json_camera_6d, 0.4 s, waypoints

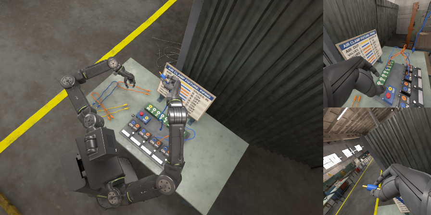R 13 -130 915, -66 -57 48, 74 -57 34, 2, tips 11 29 104, 13 50 105, 5 38 52, -9 36 47, -18 35 43. L -215 -146 1432, 2 86 52, -98 12 -16, 14, tips 12 -21 104, 13 -58 105, 5 -36 62, -9 -34 55, -18 -33 50. Base. Camera 1652, 10 -42 -90
{"right": {"position": [0.013, -0.130, 0.915], "rotation": [-0.078, -0.586, -0.806, 0.745, -0.572, 0.344], "gripper": 0.002, "thumb": [0.011, 0.029, 0.104], "index": [0.013, 0.050, 0.105], "middle": [0.005, 0.038, 0.052], "ring": [-0.009, 0.036, 0.047], "little": [-0.018, 0.035, 0.043]}, "left": {"position": [-0.215, -0.146, 1.432], "rotation": [0.203, 0.502, -0.841, -0.979, 0.122, -0.164], "gripper": 0.014, "thumb": [0.012, -0.021, 0.104], "index": [0.013, -0.058, 0.105], "middle": [0.005, -0.036, 0.062], "ring": [-0.009, -0.034, 0.055], "little": [-0.018, -0.033, 0.050]}, "base": [0.000, 0.000, 0.000]}

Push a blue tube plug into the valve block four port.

{"right": {"position": [0.014, -0.129, 0.915], "rotation": [-0.080, -0.588, -0.805, 0.745, -0.572, 0.344], "gripper": 0.000, "thumb": [0.017, 0.055, 0.092], "index": [0.018, 0.023, 0.091], "middle": [0.005, 0.038, 0.052], "ring": [-0.009, 0.036, 0.047], "little": [-0.018, 0.035, 0.043]}, "left": {"position": [-0.215, -0.146, 1.431], "rotation": [0.204, 0.512, -0.835, -0.979, 0.122, -0.164], "gripper": 0.014, "thumb": [0.012, -0.021, 0.104], "index": [0.013, -0.057, 0.105], "middle": [0.005, -0.036, 0.061], "ring": [-0.009, -0.034, 0.054], "little": [-0.018, -0.033, 0.050]}, "base": [0.003, 0.049, 0.103]}
